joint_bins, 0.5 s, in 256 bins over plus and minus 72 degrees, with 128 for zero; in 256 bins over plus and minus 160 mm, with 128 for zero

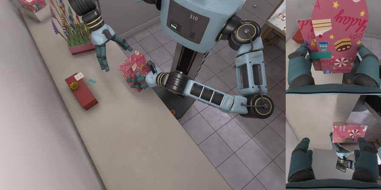R joints 95 50 -70 103 -65 88 58, 450 -109 1167, -1 49 -87, -100 -1 0, 112, tips 19 -66 131, 19 67 131, -19 66 131, -19 -67 131. L joints 58 48 -64 122 -83 50 -119, 392 -28 1053, 1 -83 -55, -100 -1 -1, 111, tips 19 61 131, 19 -67 130, -19 -66 131, -19 61 131. Torso joints 729. Base. Camera 683 261 1680, -31 -30 -90, -67 75 -2

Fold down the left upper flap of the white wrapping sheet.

122 130 125 134 124 121 128 255 128 128 128 128 128 128 128 128 128 128 128 128 128 128 128 128 128 128 128 220 128 128 128 128 128 128 128 128 128 128 128 128 128 128 128 128
